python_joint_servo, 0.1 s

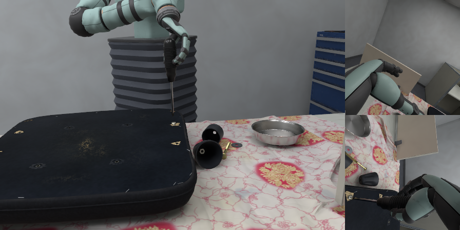R joints 14 51 -10 107 45 -98 47, 464 -455 255, -5 -48 -88, 100 -9 -1, 26, tips 12 20 104, 18 58 105, 3 59 105. L joints 65 50 -35 86 -91 50 -137, 575 72 577, -12 -95 -30, -99 12 2, 81, tips 13 10 103, 18 -89 104, 3 -89 105. Torso joints 375. Camera 983 -1083 354, -61 73 -29, 77 63 -4
right.servo_j([0.248, 0.883, -0.175, 1.861, 0.783, -1.708, 0.820])
right.gripper.move(0.026)
right.move_thumb(0.012, 0.020, 0.104)
right.move_index(0.018, 0.058, 0.105)
right.move_middle(0.003, 0.059, 0.105)
left.servo_j([1.135, 0.874, -0.614, 1.499, -1.582, 0.867, -2.400])
left.gripper.move(0.081)
left.move_thumb(0.013, 0.010, 0.103)
left.move_index(0.018, -0.089, 0.104)
left.move_middle(0.003, -0.089, 0.105)
torso.move(0.375)

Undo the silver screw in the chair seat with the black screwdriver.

right.servo_j([0.412, 0.624, -0.118, 1.682, 0.677, -2.211, 1.266])
right.gripper.move(0.011)
right.move_thumb(0.014, 0.045, 0.096)
right.move_index(0.017, 0.043, 0.100)
right.move_middle(0.004, 0.052, 0.103)
left.servo_j([1.133, 0.874, -0.614, 1.499, -1.581, 0.866, -2.401])
